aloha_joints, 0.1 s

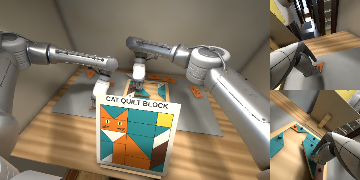R joints 91 12 -79 53 125 -103 -118, 610 56 73, 0 0 -100, -100 2 0, 1, tips 17 38 134, 17 62 135, 7 49 68, -11 47 60. L joints 83 59 -91 110 121 -99 -99, 475 296 51, -7 37 -93, 99 17 0, 11, tips 15 -31 134, 17 -70 135, 7 -47 80, -11 -43 71. Torso joints 639. Base. Camera 137 14 544, 69 11 -71, 16 -99 0
[1.449, 1.025, -1.595, 1.915, 2.115, -1.721, -1.725, 0.10, 0.015, -0.031, 0.134, 0.017, -0.070, 0.135, 0.007, -0.047, 0.080, -0.011, -0.043, 0.071, 1.589, 0.203, -1.378, 0.927, 2.186, -1.796, -2.061, 0.01, 0.017, 0.038, 0.134, 0.017, 0.062, 0.135, 0.007, 0.049, 0.068, -0.011, 0.047, 0.060, 0.639, 0.000, 0.000, 0.000]

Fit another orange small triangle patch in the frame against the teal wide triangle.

[1.428, 1.020, -1.600, 1.911, 2.092, -1.710, -1.731, 0.04, 0.016, -0.035, 0.134, 0.017, -0.065, 0.135, 0.007, -0.047, 0.080, -0.011, -0.044, 0.071, 1.569, 0.187, -1.376, 0.904, 2.168, -1.794, -2.085, 0.00, 0.016, 0.047, 0.131, 0.018, 0.054, 0.133, 0.007, 0.048, 0.068, -0.011, 0.047, 0.060, 0.639, 0.000, 0.000, 0.000]
